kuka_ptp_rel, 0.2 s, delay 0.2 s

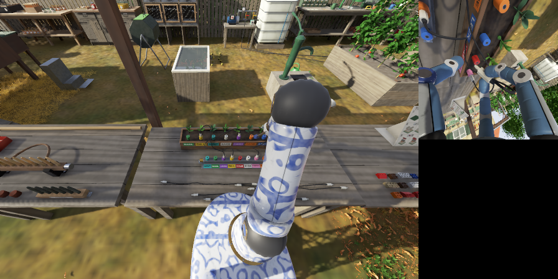R joints 3 25 -20 121 -12 -3 5, 563 -209 222, 55 -31 -77, 80 -7 60, 35, tips 0 -52 147, 11 -4 141, -12 -1 142. Torso joints 587. Base. Head 0 51. Camera 16 150 826, 63 0 -78, 0 -100 0

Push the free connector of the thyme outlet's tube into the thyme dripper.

PTP_REL {A1 -3.57, A2 6.56, A3 0.77, A4 -0.56, A5 7.83, A6 -8.98, A7 3.54}
GRIP(31.4)
